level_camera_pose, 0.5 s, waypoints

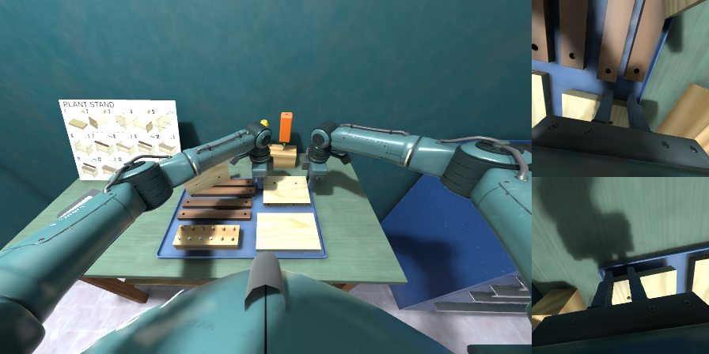R 161 474 449, -1 100 8, -1 8 -100, 25. L -19 479 452, 1 100 6, -1 -6 100, 25. Base. Head 0 45. Camera 519, 0 71 71, 100 0 0
R540618362499600508499508400025 L495620363501600506499494600025 B500500500 E500500

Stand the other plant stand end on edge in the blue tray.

R537609357496585552500552415025 L497610358504586551499449586025
